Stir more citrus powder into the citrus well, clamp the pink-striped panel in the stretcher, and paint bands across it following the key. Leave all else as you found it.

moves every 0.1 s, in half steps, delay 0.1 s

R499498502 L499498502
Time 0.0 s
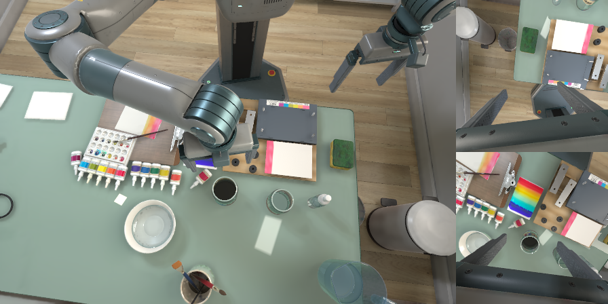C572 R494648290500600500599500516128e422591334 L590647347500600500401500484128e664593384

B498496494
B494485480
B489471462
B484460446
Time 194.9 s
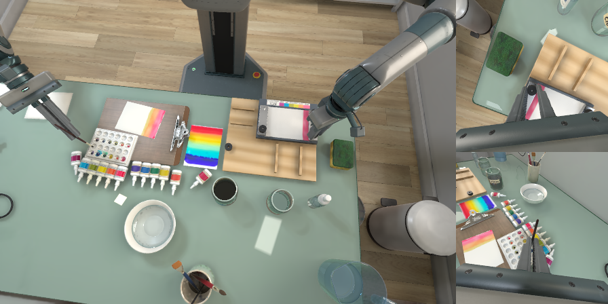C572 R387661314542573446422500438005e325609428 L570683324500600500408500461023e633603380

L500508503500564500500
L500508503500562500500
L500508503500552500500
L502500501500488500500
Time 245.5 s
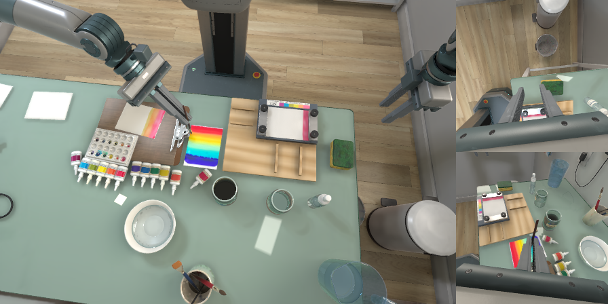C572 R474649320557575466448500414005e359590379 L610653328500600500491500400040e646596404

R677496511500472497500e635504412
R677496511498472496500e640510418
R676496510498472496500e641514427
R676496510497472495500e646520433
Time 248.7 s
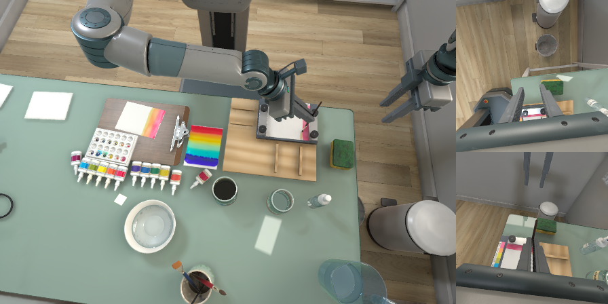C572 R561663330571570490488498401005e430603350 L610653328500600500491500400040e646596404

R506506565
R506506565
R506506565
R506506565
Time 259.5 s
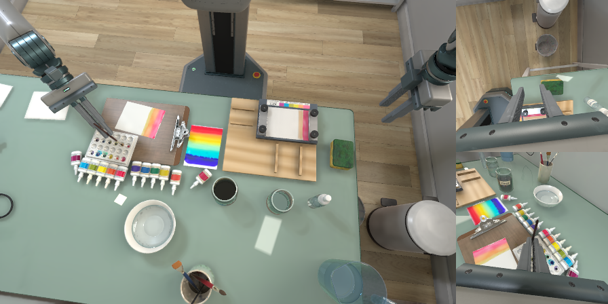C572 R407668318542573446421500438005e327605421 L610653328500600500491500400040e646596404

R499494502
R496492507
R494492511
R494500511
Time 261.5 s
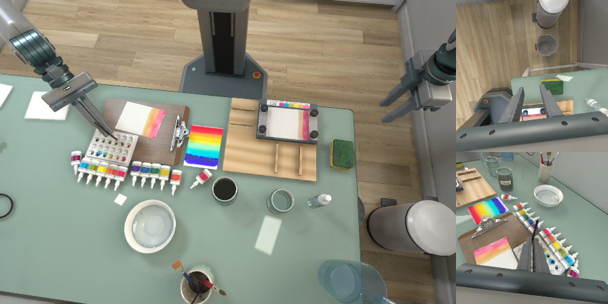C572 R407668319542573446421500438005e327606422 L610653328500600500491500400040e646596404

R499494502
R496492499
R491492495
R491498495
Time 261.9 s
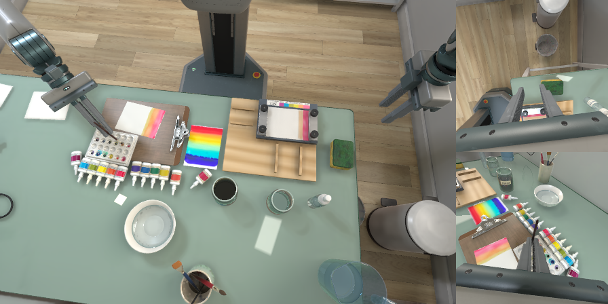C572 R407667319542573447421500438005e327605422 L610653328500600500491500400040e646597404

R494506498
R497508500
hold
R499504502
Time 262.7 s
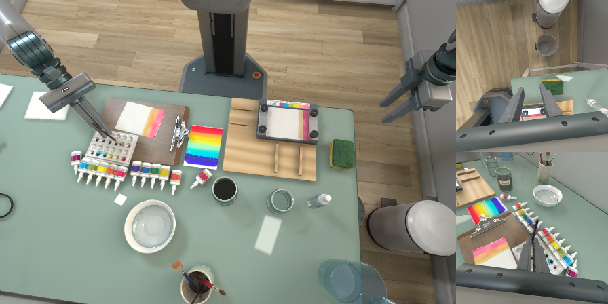C572 R406668318542573447421500438005e327605422 L610653328500600500491500400040e646597404

R510414503500498500500
R526384506500496500500
R569394508500490500500e521450462
R614422506502482501500e534448430
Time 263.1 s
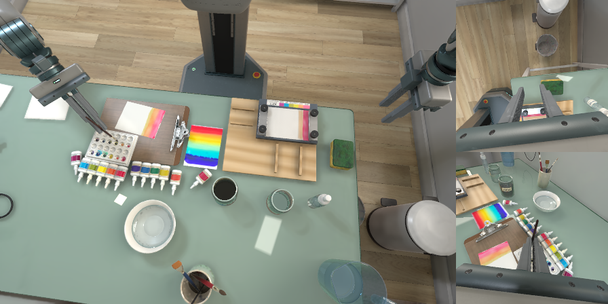C572 R408656318543573447422500437005e327602422 L610653328500600500491500400040e646597404

R654458505502476501500e553448398
R672480505503474503500
R680490505502472501500
R681494509502472501500
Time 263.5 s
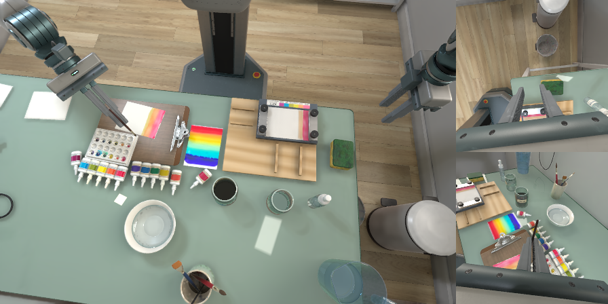C572 R433649319548575454431500428005e336593405 L610653328500600500491500400040e646596404

R681496509500472500500e590472378
R681496509500472500500e599472380
R681496509500472497500e605476385
R681496509500472497500e613482388
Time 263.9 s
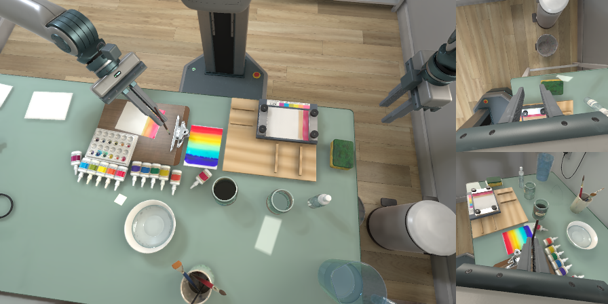C572 R457649320553575461441500420005e347590392 L610653328500600500491500400040e646596404

R680496511500472497500e619488393
R679496510500470497500e625494398
R679496510500472497500e630498405
R679498510500472497500e635504412
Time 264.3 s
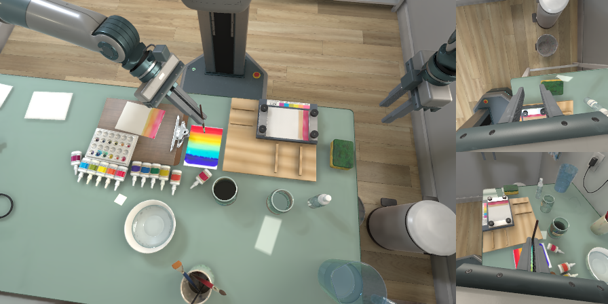C572 R488648321560575471455501411005e369586372 L610653328500600500491500400040e646596404

R677496511498472496500e640510418
R677494511498472496500e642516425
R676494510497472495500e643522434
R676496510497472495500e648528440
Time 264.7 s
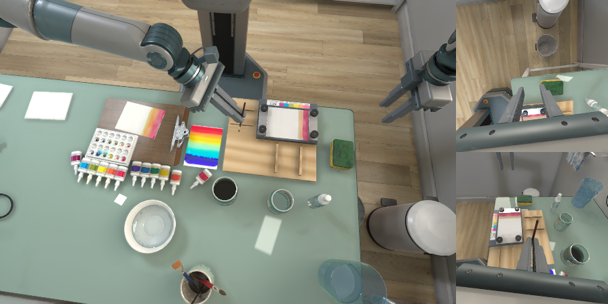C572 R515648322564574480469501405005e390587360 L610653328500600500491500400040e646596404

R676496510497472495500
R673498510497474495500
R659506509498476493500
R640520506498482493500
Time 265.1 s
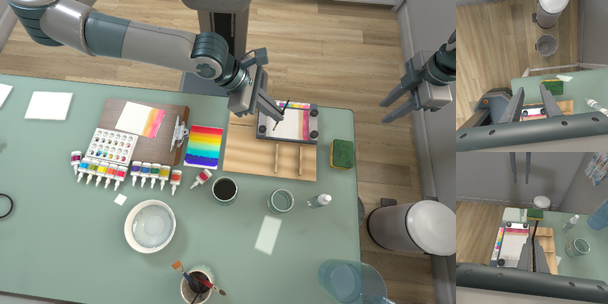C572 R541648323568572488483501402005e413593353 L610653328500600500491500400040e646596404

R611540501497488495500
R585556495498492496500
R562560491
R545558493
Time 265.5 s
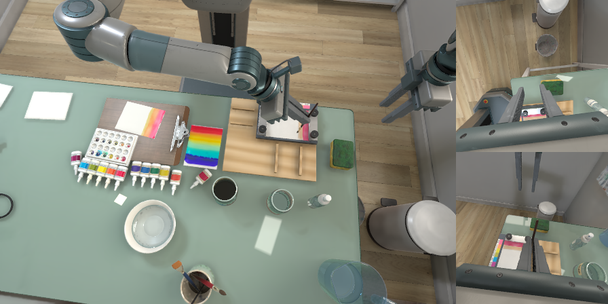C572 R555654323570571492488500401005e425599351 L610653328500600500491500400040e646596404

R528540494
R514522499
hold
hold
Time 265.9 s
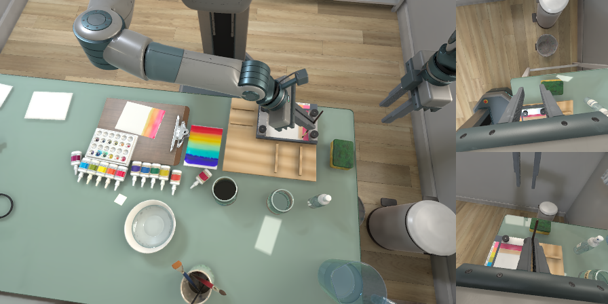C572 R560661322570571492489500401005e431605350 L610653328500600500491500400040e646596404

hold
hold
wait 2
R497496503
hold
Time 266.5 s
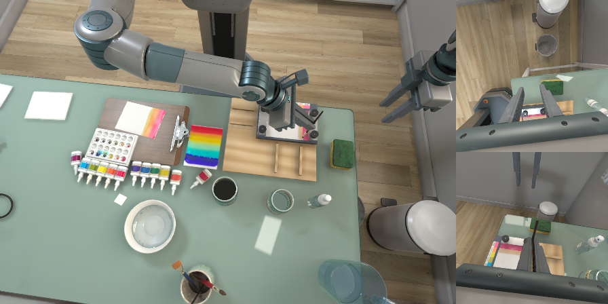C572 R560661322570571492489500401005e431605350 L610653328500600500491500400040e646596404

hold
R496504502
R496510502
R496514502
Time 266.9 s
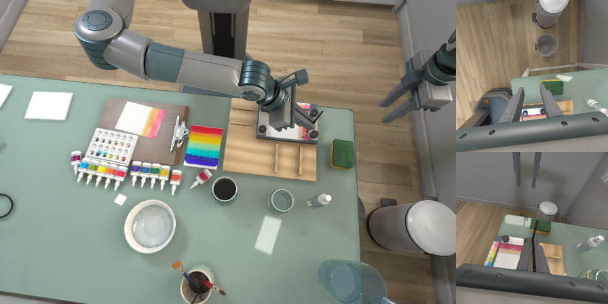C572 R560661322570571492489500401005e431605350 L610653328500600500491500400040e646596404

R497512503
hold
R499502504
R502502517
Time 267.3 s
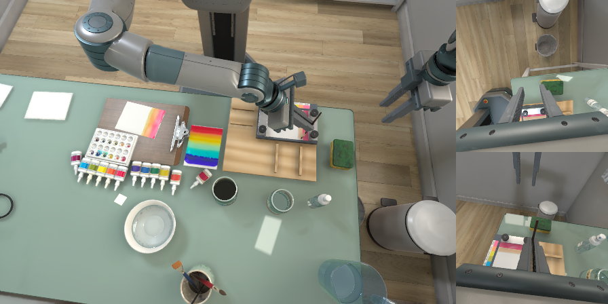C572 R560663322571570492489500401005e430606350 L610653328500600500491500400040e646596404

R503502531
R506502546
R505502556502500501500e506476502
R504502561e506476502
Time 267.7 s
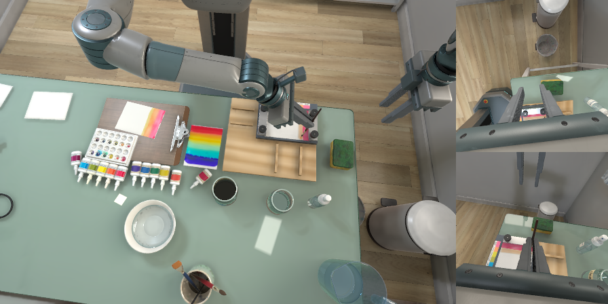C572 R560663326571570491488499401005e430603350 L610653328500600500491500400040e646596404

R506502562e507474504
R506504562
R506504562
R506504562
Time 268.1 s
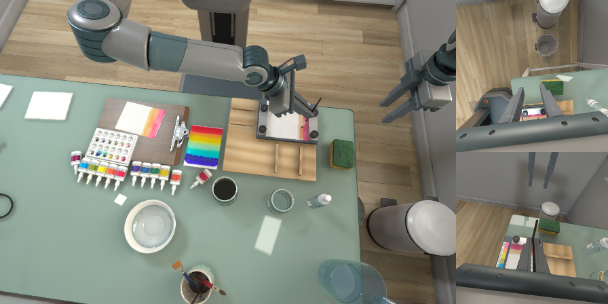C572 R561663333571570491488499401005e430599351 L610653328500600500491500400040e646596404

R506504562
R506504562
R506504562
R504504561
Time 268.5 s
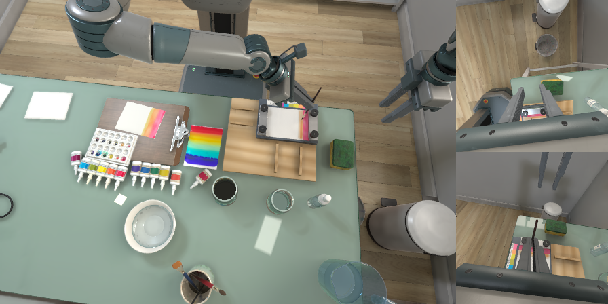C572 R562663342571570490488499401005e432596351 L610653328500600500491500400040e646596404

R504504555
R503502544
hold
R500498516
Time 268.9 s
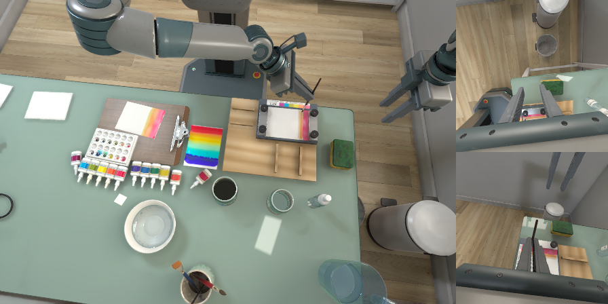C572 R563663348570570490488499401005e433595352 L610653328500600500491500400040e646596404

R498494509e504492501
R492492506
R486494504
R485496503
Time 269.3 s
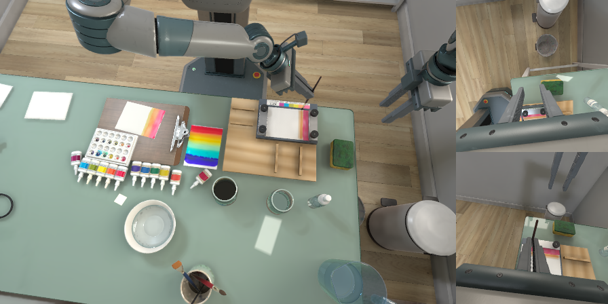C572 R563662349570571492488500401005e433594352 L610653328500600500491500400040e646596404

hold
hold
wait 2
R497502503
R497506503
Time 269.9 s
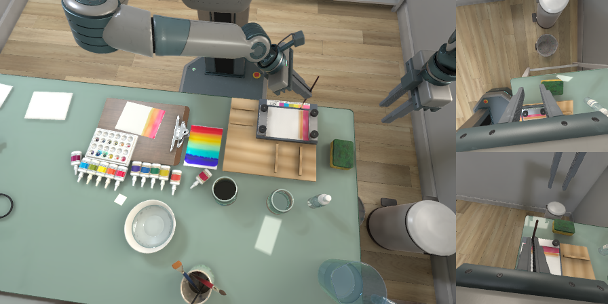C572 R561662349570571492488500401005e431593352 L610653328500600500491500400040e646596404

hold
R500504500
R497502487
R496502473
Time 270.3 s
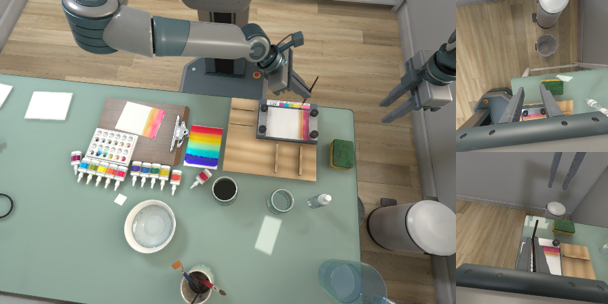C572 R561663349570571492488500401005e431594352 L610653328500600500491500400040e646596404

R495502459
R492502450
R490502446
R490502446
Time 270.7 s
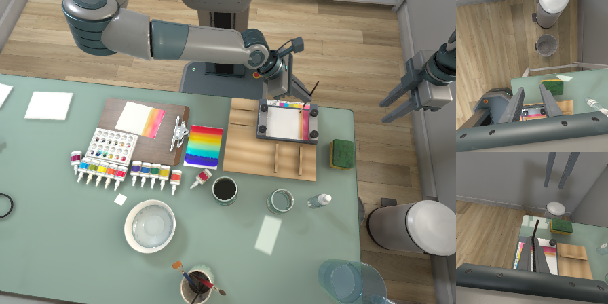C572 R561663345571570493489501401005e430595351 L610653328500600500491500400040e646596404

R490502443
R490502443
R490502443
R490502446
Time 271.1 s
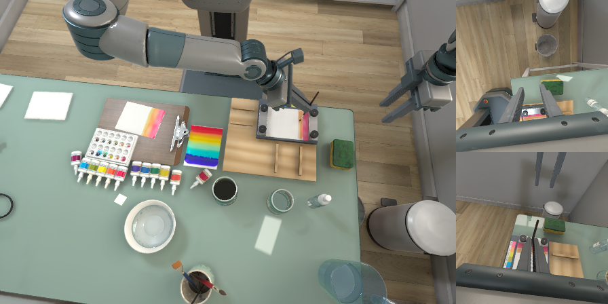C572 R560663336571571493489501401005e429599351 L610653328500600500491500400040e646596404

R489502444
R490502446
R490502446
R491502451
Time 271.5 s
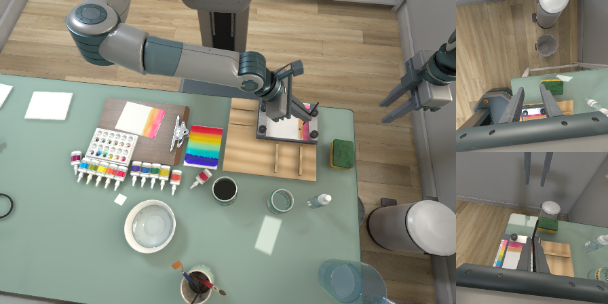C572 R559663328571571493489501401005e429603350 L610653328500600500491500400040e646596404

R494502464
hold
R496498492
R497490497
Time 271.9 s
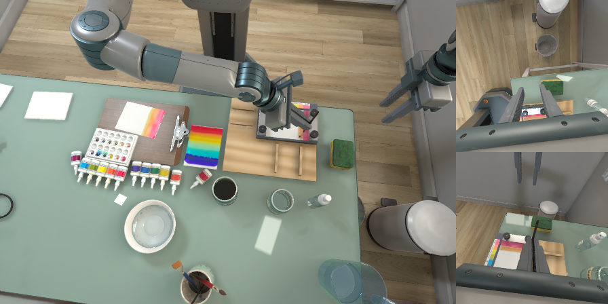C572 R558663323571570493489501401005e429605350 L610653328500600500491500400040e646596404

R497480500e503480503
R499470504e503478503
R499472504
R499480504
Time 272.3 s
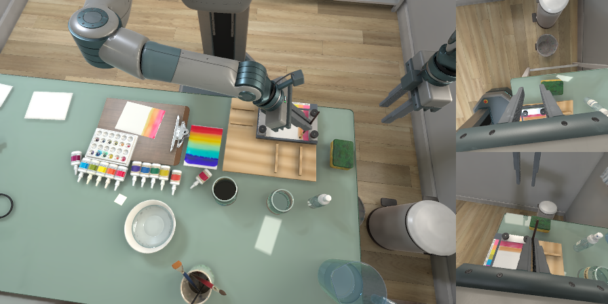C572 R558660322570571492488500401005e429602350 L610653328500600500491500400040e646596404

hold
hold
hold
R496474502
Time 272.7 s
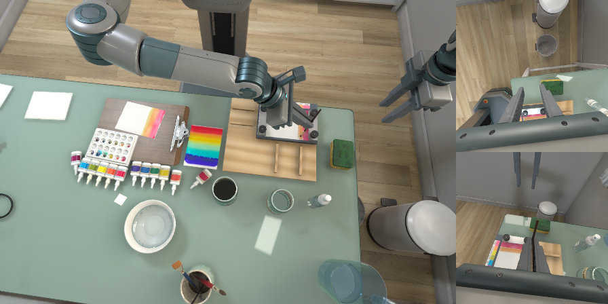C572 R558659322570571492488500401005e429601350 L610653328500600500491500400040e646596404

R490452497500502500500
R460434473500508503500
R428430446501516506500
R396438419502524507500
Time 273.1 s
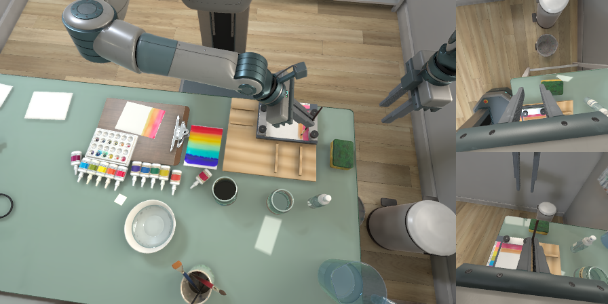C572 R556653320570571491486500401005e426597351 L610653328500600500491500400040e646596404

R376446406504528508500
R364452398504530508500
R359454394502530510500
R357456393502530510500
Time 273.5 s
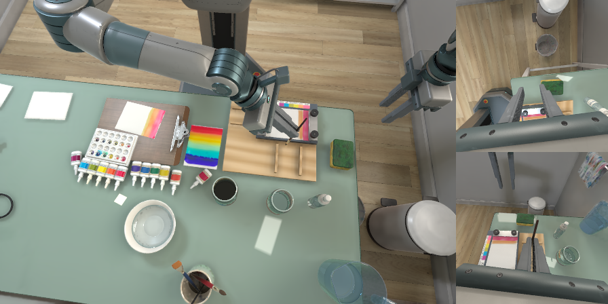C572 R541645308566574484475501403005e418592352 L610653328500600500491500400040e646596404

R357458393501530508500
R355466393502526507500
R353476395501520506500
R361508404
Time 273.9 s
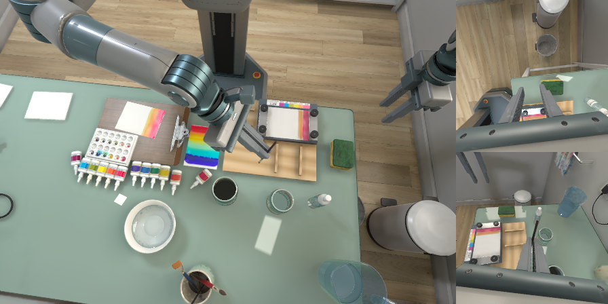C572 R520639292559577475460501408005e408589355 L610653328500600500491500400040e646596404

R381546418e459546503
R418592445
R453622469
R480622489500502500500
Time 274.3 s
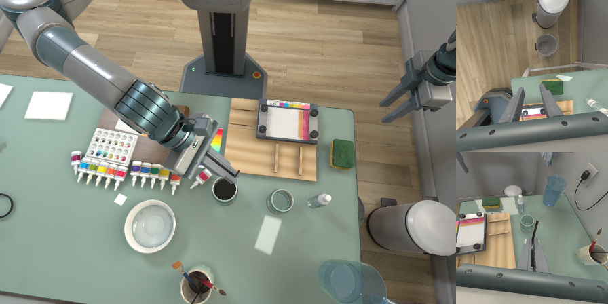C572 R501643278557578472456500410005e401594355 L610653328500600500491500400040e646596404

R491600498
R487566494
R480538489
R493516484
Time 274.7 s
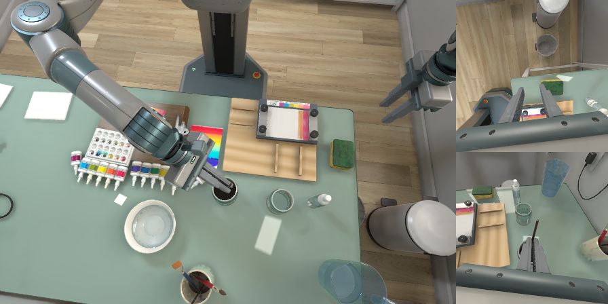C572 R498660276556578472455500411005e399603354 L610653328500600500491500400040e646596404

R513506487
R527500502
R530498520
R515498533
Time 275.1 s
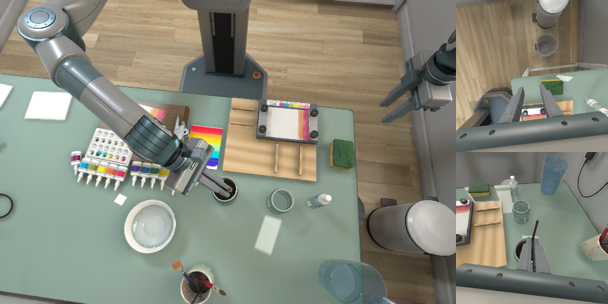C572 R500663274556578472455501411005e401605353 L610653328500600500491500400040e646596404

R492496538
R473498527
R464498509
R469498487
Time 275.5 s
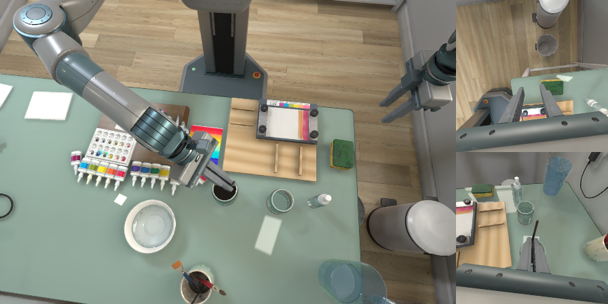C572 R499662278556578472455500411005e397604355 L610653328500600500491500400040e646596404

R482498472
R504498470
R522498477
R524498486
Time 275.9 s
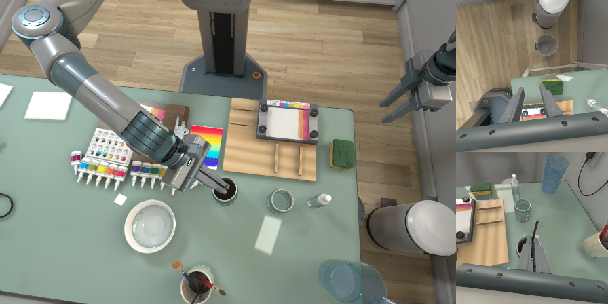C572 R497663275557578472455501411005e400606354 L610653328500600500491500400040e646596404

hold
R507496498497500500500
hold
hold
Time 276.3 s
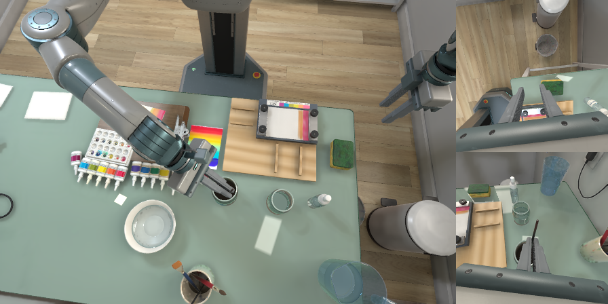C572 R500663273556578472455500411005e402606353 L610653328500600500491500400040e646596404

hold
R506498515
R512498526
R505498538
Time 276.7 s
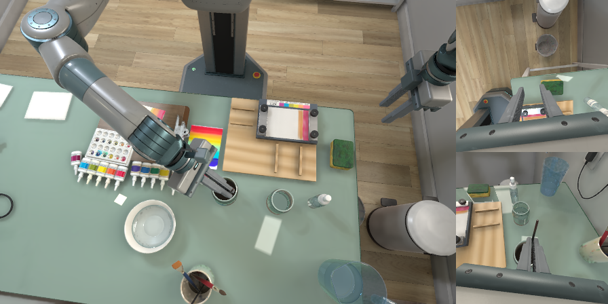C572 R500663274556578472455500411005e401605353 L610653328500600500491500400040e646596404

R491498539
R473498527
R464498509
R469498487
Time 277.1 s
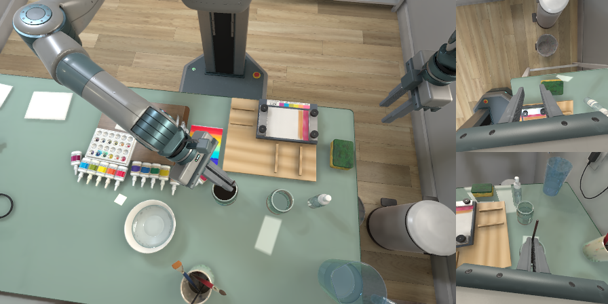C572 R499663278556578471455499411005e397604355 L610653328500600500491500400040e646596404

R480494473
R493476476
R500450487
R507410501e518450500
